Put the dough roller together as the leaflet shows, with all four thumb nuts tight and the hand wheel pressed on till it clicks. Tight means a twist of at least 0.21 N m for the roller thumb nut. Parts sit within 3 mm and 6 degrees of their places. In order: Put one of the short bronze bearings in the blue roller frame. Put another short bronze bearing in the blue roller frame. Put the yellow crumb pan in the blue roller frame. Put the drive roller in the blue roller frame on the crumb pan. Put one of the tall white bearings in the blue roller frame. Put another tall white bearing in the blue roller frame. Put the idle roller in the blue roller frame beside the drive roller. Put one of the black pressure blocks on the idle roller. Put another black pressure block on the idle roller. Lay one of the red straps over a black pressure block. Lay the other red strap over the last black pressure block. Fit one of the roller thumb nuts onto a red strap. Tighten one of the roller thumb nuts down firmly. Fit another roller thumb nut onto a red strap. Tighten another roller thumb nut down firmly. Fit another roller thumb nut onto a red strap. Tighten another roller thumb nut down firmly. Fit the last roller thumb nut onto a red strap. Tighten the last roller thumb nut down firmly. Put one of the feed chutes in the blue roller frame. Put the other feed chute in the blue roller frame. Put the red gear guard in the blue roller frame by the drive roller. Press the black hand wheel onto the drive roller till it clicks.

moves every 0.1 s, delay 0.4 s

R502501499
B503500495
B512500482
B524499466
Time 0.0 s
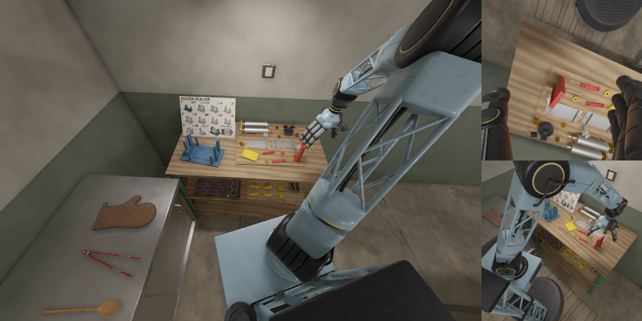C552 R609652411501600500404501472152t500408676i530590678m500590678r470590678e584517320 E483552

R501502501 B534499451
B540498443
B542498439
B541498441
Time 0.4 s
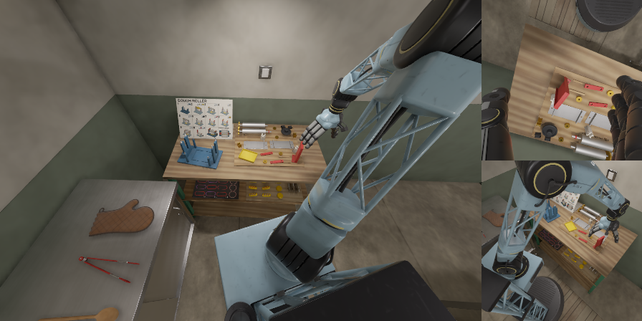C551 R609652412501600501404501472152t500408676i530590678m500590678r470590678e582517321 E483552

R506501499 B536498449
B527499461
B515499479
R501501500
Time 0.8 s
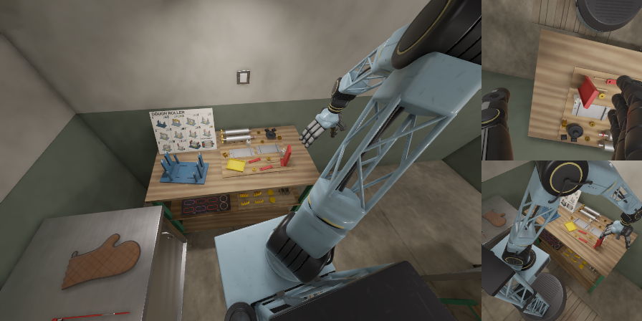C551 R609652414501600500404501472152t500408676i530590678m500590678r470590678e583517323 E484552

R500500499
hold
hold
hold
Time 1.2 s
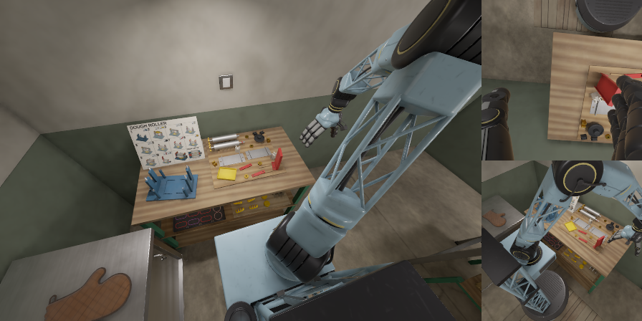C551 R609652414500600500404500472152t500408676i530590678m500590678r470590678e584518325 E483552

hold
hold
hold
hold
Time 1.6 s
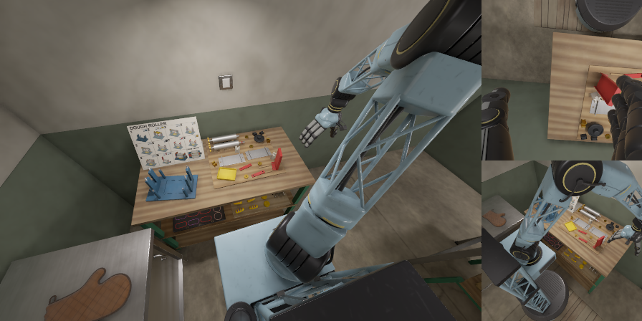C551 R609652414501600500404501472152t500408676i530590678m500590678r470590678e584517326 E483552

hold
B500500500 E509500
E533500
E566500
E594500
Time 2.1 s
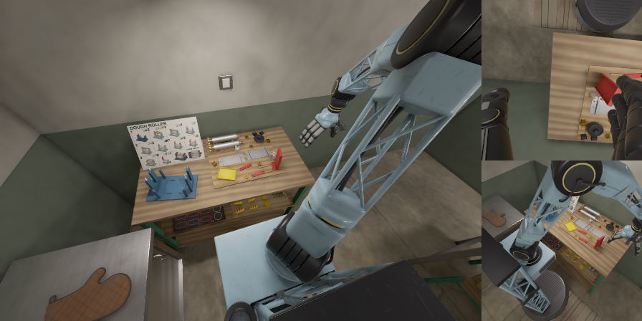C551 R609652414501600500404501472152t500408676i530590678m500590678r470590678e584517326 E483552

E606500
E597500
E569500
hold
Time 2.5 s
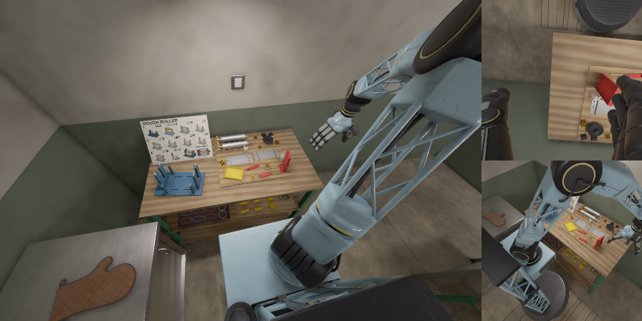C551 R628652401501600500401501483152t500408676i530590678m500590678r470590678e594517316 E490552

hold
hold
hold
hold
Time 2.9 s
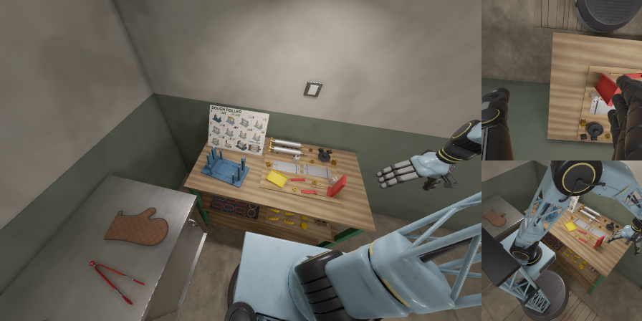C552 R685651334501600500403501524152t500408676i530590678m500590678r470590678e619517270 E513552

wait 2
Ri500504499r500504499
Ri500514494r500514494
Ri500522488r500522488
Ri500521487r500521487
Ri500516489r500516489
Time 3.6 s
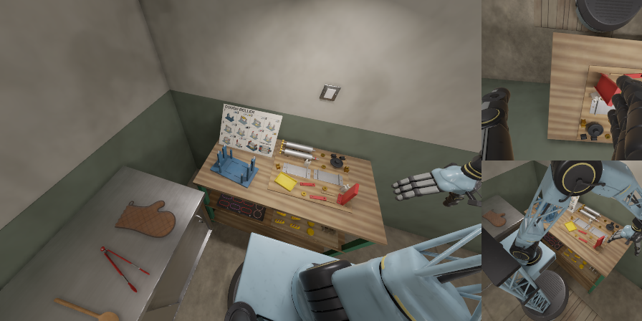C552 R690651324501600500404501529152t500408676i530590678m500590678r470590678e621517263 E517552

Ri500514489r500514489
hold
hold
R501494499t500501500
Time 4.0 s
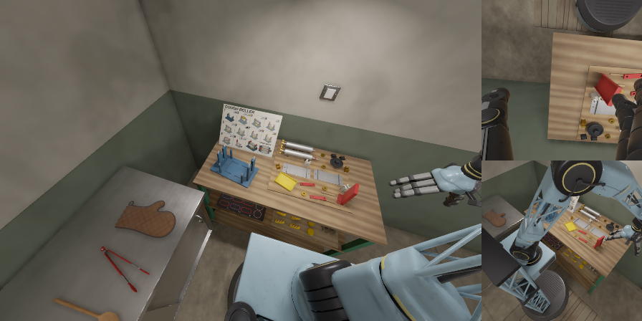C552 R690651324501600500404501529152t500407676i530613666m500590678r470613666e621517263 E517552

R499488501t500504500m500496500
R486491510500499500500t500507500m500493500
R472501521500498500500t500510500m500490500
R460511531500496500500t500510500m500490500
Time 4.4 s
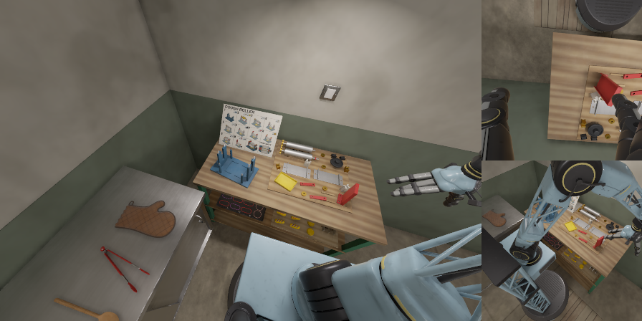C552 R690651324501600500404501529152t500407676i530624658m500590678r470624658e621517263 E517552

R453517534500494501500t500509499m500490499
R451520535500493501500t500508499m500490499
R452522535500494500500t500506500m500490500
R451523536500494500500t500506500m500490500
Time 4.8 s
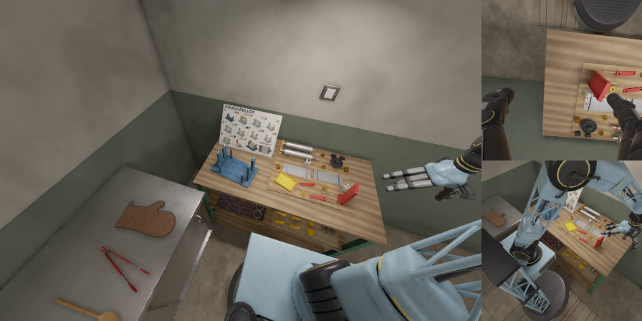C552 R682649330501600500404501527141t500416676i530624657m500581679r470624657e616515264 E517552

R451523536500495501500t500507500m500489500
R452523535501495501500t500508500m500489500
R452524535501495501500t500508500m500489500
R451523536501495500500t500508500m500489500
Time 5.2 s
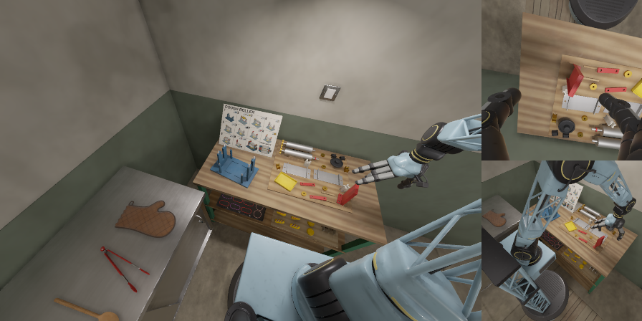C552 R660657345501600500402501519119t500425676i530624657m500568678r470624657e612515271 E517552

R451522536500495500500t500509500m500488500
R451523535500495501500t500509500m500488500
R451523535501495501500t500509500m500488500
R451523535501494500500t500509500m500489500
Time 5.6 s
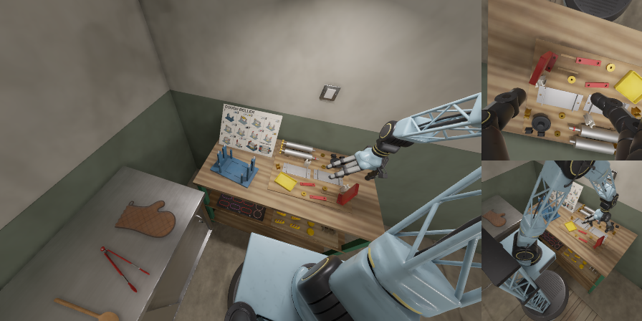C552 R639667361500600500401500511097t500434676i530624657m500554678r470624657e611517282 E517552

R451522536501494500500t500509500m500489500
R451522536501495501500t500509500m500490500
R452523535500495501500t500510500m500495500
R452523535500495500500t500511500m500496500
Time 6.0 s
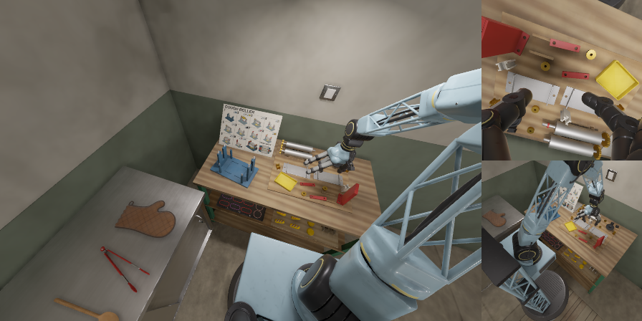C552 R617677377500600500400500504073t500443676i530624657m500540678r470624657e609522297 E517552

R451524535501495500500t500512500
R451524535501494500500t500512499
R453524534501493501500t500503499m500495499
R457525531501495501500t500511497i500496504m500482494r500496504
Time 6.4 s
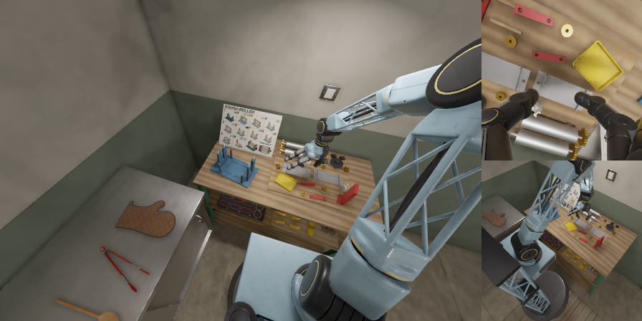C552 R599685390500600499400500497054t500452676i530624657m500530678r470624657e604530313 E517552

R464524526501497500500t500503500i500501500m500501500r500501500
R477522517501498500500t500504501
R490518508
R499512502
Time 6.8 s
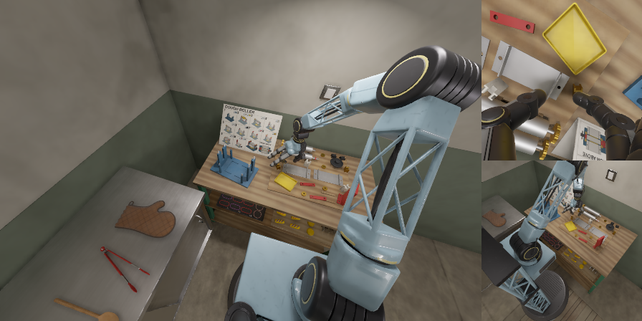C552 R575696407500600499401500487038t500464676i530624657m500526677r470624657e596540329 E517552

R501506500501499500500t500501500
hold
hold
R502501500
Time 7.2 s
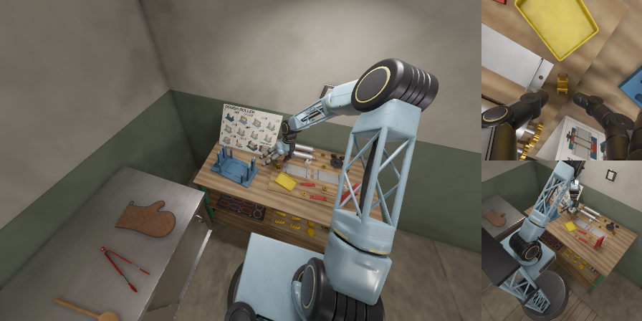C552 R566705414500600499401500485035t500469676i530624658m500527678r470624658e590548339 E517552

hold
hold
hold
R502501499
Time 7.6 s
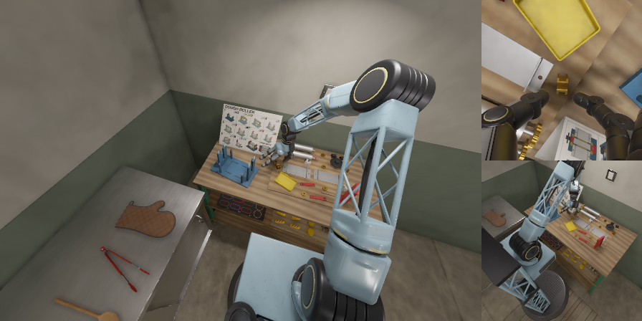C552 R566705414500600500401500484035t500469676i530624658m500528678r470624658e590549340 E517552

R503501499
hold
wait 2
R500505500500500501500
R500509500
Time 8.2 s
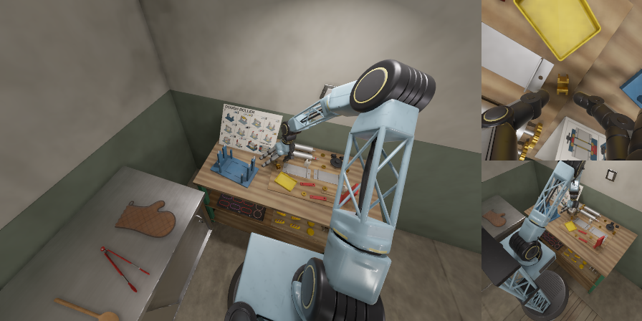C552 R567706414500600500401500484035t500469676i530624658m500528678r470624658e590549340 E517552

R500514500
R499516500500500501500
R499517500
R501516500
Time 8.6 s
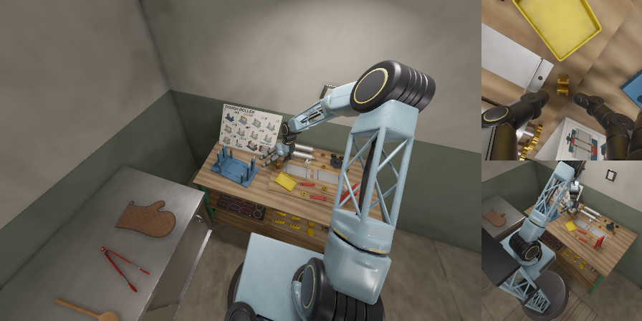C552 R567707414499600500401499484035t500469676i530624658m500528678r470624658e591549340 E517552

R501514499
R501512499
R501509499
R501505500
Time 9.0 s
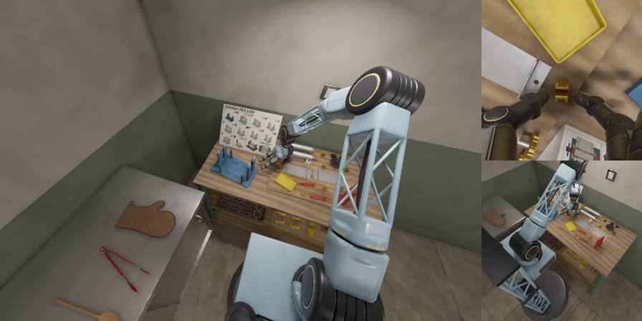C552 R566713414499600500401499484035t500469676i530624658m500528678r470624658e591554343 E517552

hold
R501501500
hold
hold
